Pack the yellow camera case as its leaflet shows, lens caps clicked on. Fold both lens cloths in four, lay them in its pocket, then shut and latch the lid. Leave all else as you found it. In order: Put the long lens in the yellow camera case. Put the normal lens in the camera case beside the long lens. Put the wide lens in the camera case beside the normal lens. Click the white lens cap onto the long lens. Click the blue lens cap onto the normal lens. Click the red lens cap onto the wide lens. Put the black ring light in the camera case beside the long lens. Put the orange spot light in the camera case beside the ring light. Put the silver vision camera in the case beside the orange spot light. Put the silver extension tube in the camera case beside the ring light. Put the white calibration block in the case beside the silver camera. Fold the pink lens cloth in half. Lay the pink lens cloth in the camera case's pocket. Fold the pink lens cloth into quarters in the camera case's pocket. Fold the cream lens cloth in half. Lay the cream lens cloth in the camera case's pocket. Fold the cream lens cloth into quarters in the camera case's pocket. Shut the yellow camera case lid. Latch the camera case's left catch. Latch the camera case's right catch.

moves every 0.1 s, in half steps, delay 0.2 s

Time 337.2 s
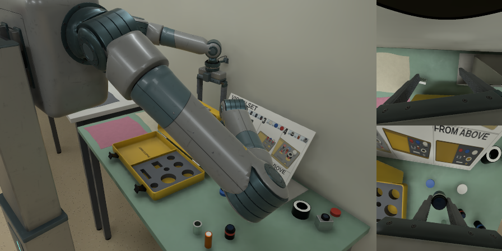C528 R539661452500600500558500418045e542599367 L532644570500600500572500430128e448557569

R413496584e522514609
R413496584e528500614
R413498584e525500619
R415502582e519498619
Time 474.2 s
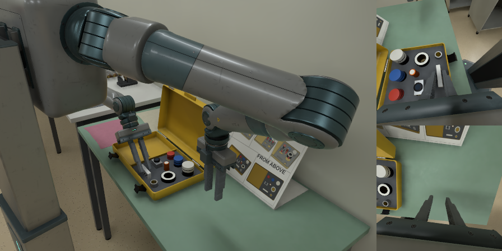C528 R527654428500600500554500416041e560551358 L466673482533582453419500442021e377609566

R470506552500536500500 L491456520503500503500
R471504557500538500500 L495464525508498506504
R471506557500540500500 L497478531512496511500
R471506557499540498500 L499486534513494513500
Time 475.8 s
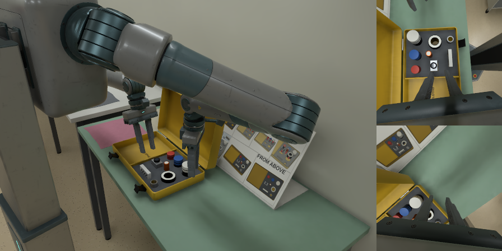C528 R511658462500600500475500403043e566573398 L466663502517596478425498434036e391600573

R471506557500540500500 L500494538517494515500
R471506557502540499500 L502492537516494513500
R471504557502540499500 L502494537516494513500
R472504554502538499500 L502492537516494513503
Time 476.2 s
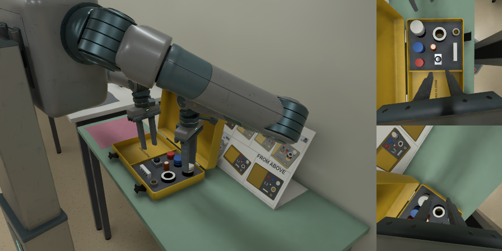C528 R507659471499600500454499411044e563579407 L467662508510599487427499432040e397598573

R474504550500534500500 L501492533516496513500
R477504545500530500500 L500492528514496511500
R482502532500524500500 L501494523
R486502521500516500500 L500496516507498505500
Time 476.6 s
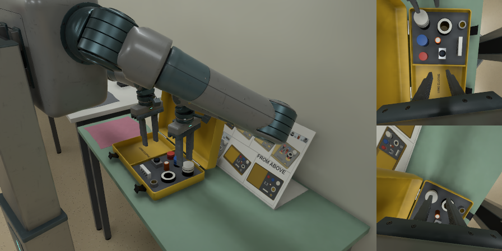C528 R503661480500600500436500423044e559586417 L467661514503600497429499429043e404596574

hold
R494500505502504499500
R497498503
hold
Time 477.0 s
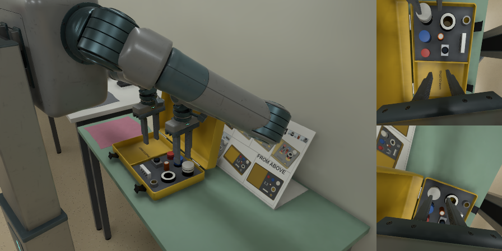C528 R502661483500600500430499428044e558587420 L468661516500600499430500429043e405595574

hold
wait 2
B500503499
B500510498
B500522495
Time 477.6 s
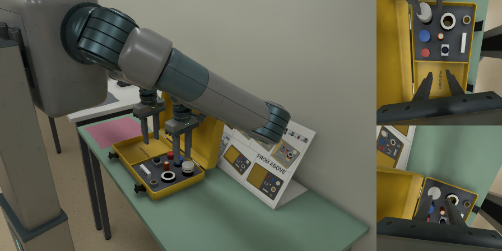C528 R501661483500600500430500428044e558588420 L468661516500600500430500429043e405595574

R494498502 B500534493
B499544491
B499553489
B500560487
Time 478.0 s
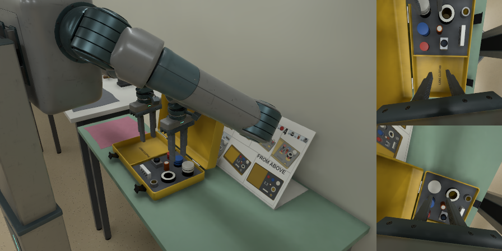C528 R493661490500600500429500430044e548588427 L460661524500600500429500430043e398595583

B500565486
B500567486
B500567486
B500566486
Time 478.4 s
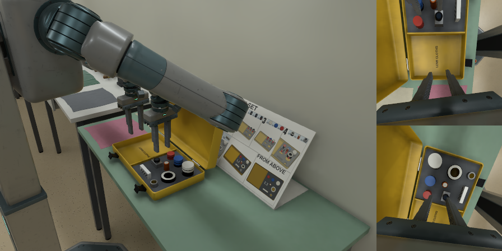C528 R476661506500600500426500433044e528588440 L444661541500600500426500433043e385595602

B499563487
B499557488
B500549489
B500539491
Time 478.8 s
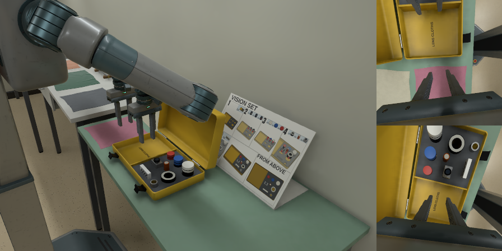C528 R459661522500600500424500436044e509588454 L429661559500600499423500436043e373595622

B500529494
B499517497
B500507498
hold
